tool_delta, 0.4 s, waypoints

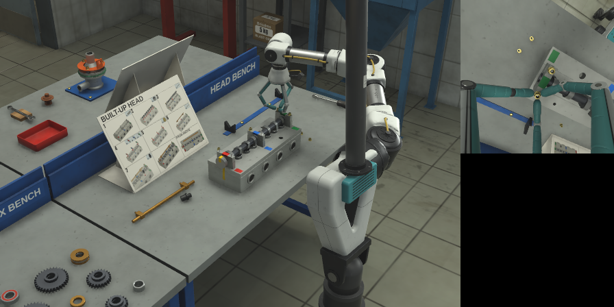R 169 1267 2230, 0 100 -1, -64 0 -77, 15, tips 0 -14 167, 12 7 168, -12 7 168. Base. Camera 1388, -1 54 84, 100 2 0

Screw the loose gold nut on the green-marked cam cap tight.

R501500500500501386494t500504500i496497500m504498500 B500500500
